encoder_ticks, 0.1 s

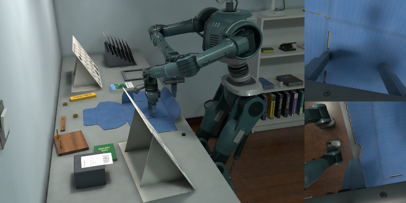R joints 80 21 -106 116 73 -76 8, 314 -27 56, 0 2 -100, 100 0 0, 0. L joints 79 20 -106 86 80 -70 70, 457 61 15, 0 0 -100, 0 -100 0, 99. Torso joints 416. Base. Camera 750 1673 786, -17 -90 -40, -98 20 -4
2961,2285,845,3370,2881,1182,2142,0,2945,2274,843,3030,2959,1251,2842,99,416,0,0,2048

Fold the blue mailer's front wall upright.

2974,2333,867,3369,2901,1204,2092,0,2930,2264,836,3005,2957,1260,2830,100,416,0,0,2048
